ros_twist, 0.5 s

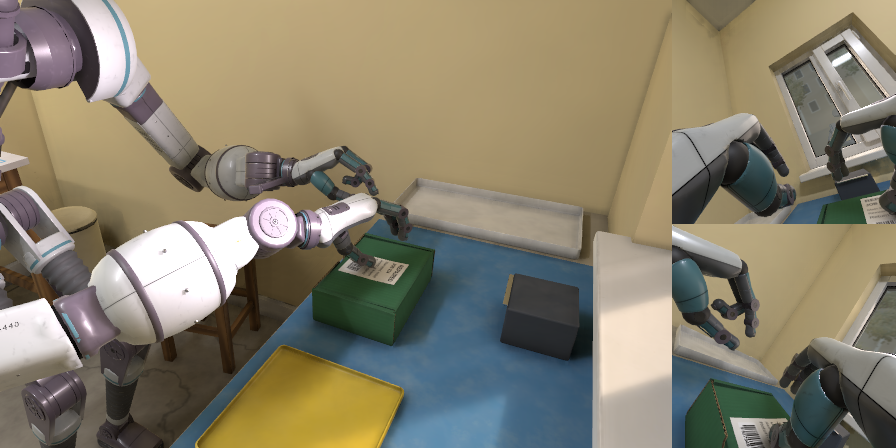R 762 219 111, 40 50 -77, 47 60 64, 56, tips 19 21 153, 30 97 155, 6 97 155. L 685 320 159, 86 1 -50, -49 -23 -84, 5, tips 22 -40 153, 24 -75 155, 9 -54 93. Base. Camera 1018 -507 554, -39 80 -46, 90 44 1

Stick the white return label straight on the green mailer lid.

right_twist: {linear: {x: 0.035, y: 0.048, z: 0.001}, angular: {x: 0.00, y: 0.00, z: 0.00}}
right_gripper: {position: 0.067}
right_thumb: {thumb_x: 0.003, thumb_y: -0.003, thumb_z: 0.001}
right_index: {index_x: 0.000, index_y: 0.000, index_z: 0.000}
right_middle: {middle_x: 0.000, middle_y: 0.000, middle_z: 0.000}
left_twist: {linear: {x: -0.004, y: 0.032, z: 0.013}, angular: {x: 0.00, y: 0.00, z: 0.00}}
left_gripper: {position: 0.004}
left_thumb: {thumb_x: 0.000, thumb_y: 0.000, thumb_z: 0.000}
left_index: {index_x: 0.000, index_y: 0.000, index_z: 0.000}
left_middle: {middle_x: 0.000, middle_y: 0.000, middle_z: 0.000}
cmd_vel: {linear: {x: 0.000, y: 0.000}, angular: {z: 0.000}}
